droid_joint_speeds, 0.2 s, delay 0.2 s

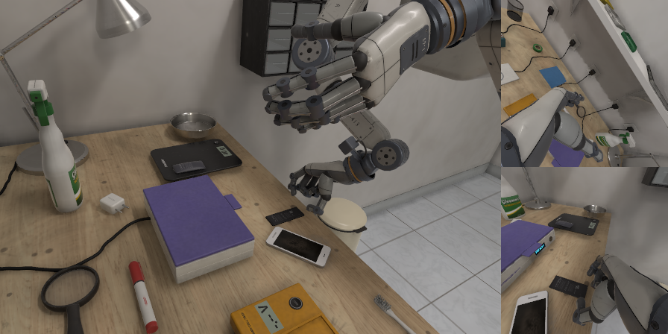R joints 34 4 -116 78 17 -106 -154, 275 -69 926, 52 1 -86, -1 -100 -2, 30, tips 16 16 107, 16 78 108, 6 43 75, -10 40 66, -21 39 60. L joints 6 14 -15 138 8 -76 112, 460 71 1285, 58 -77 -27, -65 -63 42, 96, tips 15 12 123, 21 -106 124, 4 -106 125, -13 -107 122, -28 -104 102. Torso joints 849. Camera 673 358 1365, -44 -73 -52, -87 48 7

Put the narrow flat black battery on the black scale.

[0.07, -0.07, 0.05, -0.36, 0.08, 0.27, -0.21, 0.69, 0.000, 0.000, 0.000, 0.000, 0.000, 0.000, 0.000, 0.000, 0.000, 0.000, 0.000, 0.000, 0.000, 0.000, 0.000, -0.01, 0.00, 0.01, 0.01, 0.00, 0.00, 0.00, 0.00, 0.000, 0.000, 0.000, 0.000, 0.000, 0.000, 0.000, 0.000, 0.000, 0.000, 0.000, 0.000, 0.000, 0.000, 0.000, 0.000]
